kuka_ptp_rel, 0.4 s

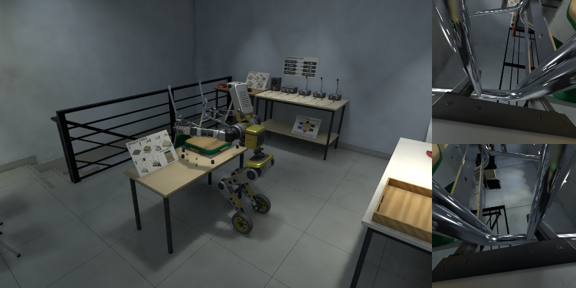R joints 88 37 -106 31 22 59 163, 712 -282 891, 64 77 4, -7 1 100, 95. L joints 90 22 -109 40 33 42 155, 729 79 891, 56 -83 4, 8 0 -100, 95. Torso joints 190. Base. Camera -1027 1851 1720, 55 -74 -40, -80 -60 0

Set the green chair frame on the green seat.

R: PTP_REL {A1 -0.18, A2 0.13, A3 -0.15, A4 0.21, A5 0.33, A6 -0.01, A7 -0.36}
R: GRIP(84.3)
L: PTP_REL {A1 -0.38, A2 -0.06, A3 0.62, A4 -0.03, A5 -0.56, A6 -0.16, A7 -0.01}
L: GRIP(84.3)
SET_torso({t1 -36.4})
